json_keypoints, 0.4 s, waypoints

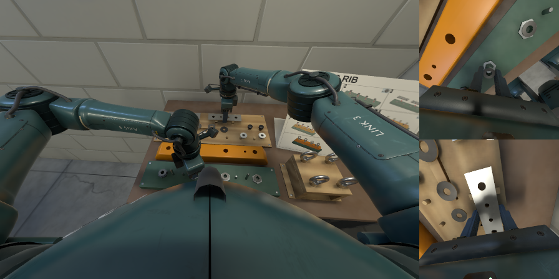R 610 -73 866, -1 0 -100, 100 -6 -1, 43. L 309 56 904, 0 0 -100, -90 -43 1, 24. Base. Head 0 52. Camera 104 0 1332, 62 0 -79, 0 -100 0
{"right": {"points": [611.2, -72.8, 986.3, 578.7, -70.8, 866.6, 641.8, -74.9, 866.1]}, "left": {"points": [309.2, 56.7, 1023.7, 288.6, 46.7, 903.8, 328.7, 66.0, 903.6]}, "base": [0.0, 0.0, 0.000], "head": [0.001, 0.907]}

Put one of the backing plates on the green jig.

{"right": {"points": [611.3, -73.1, 986.3, 583.8, -71.4, 866.5, 637.3, -74.9, 866.2]}, "left": {"points": [309.1, 55.3, 1014.8, 292.2, 47.3, 894.9, 325.0, 63.1, 894.8]}, "base": [0.2, 0.0, 0.000], "head": [0.003, 0.907]}
